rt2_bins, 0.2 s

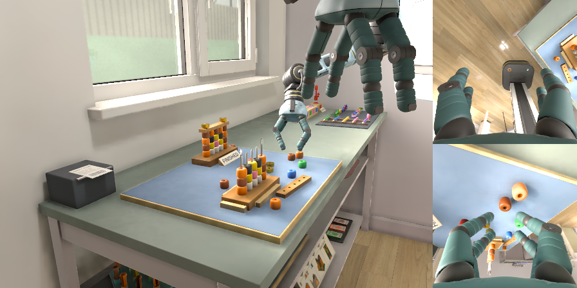R 253 -359 69, 24 41 -88, -86 51 0, 34, tips 19 -25 131, 19 25 132, -19 25 131, -19 -25 131. L 446 185 289, 0 0 -100, 0 -100 0, 112, tips 19 66 131, 19 -66 131, -19 -66 131, -19 66 131. Base. Camera 684 526 337, -21 -94 -26, -97 23 -4

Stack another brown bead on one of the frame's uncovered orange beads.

0 128 128 119 128 128 128 182 128 131 128 128 125 128 128 127 128 128 130 128 128 128 128 128 128 128 0 128 128 128 128 128 128 128 128 128 128 128 128 128 128 128
